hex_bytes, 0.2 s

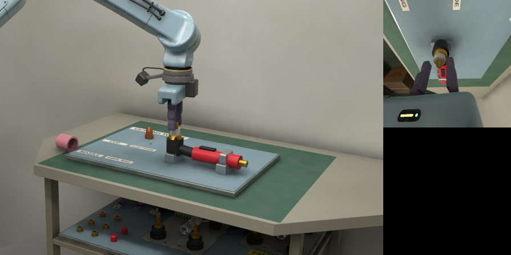R -20 339 1217, 1 100 1, 26 -1 96, 33. Camera 443, 1 28 96, 100 -4 0

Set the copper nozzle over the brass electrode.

8498466CA80080765181A
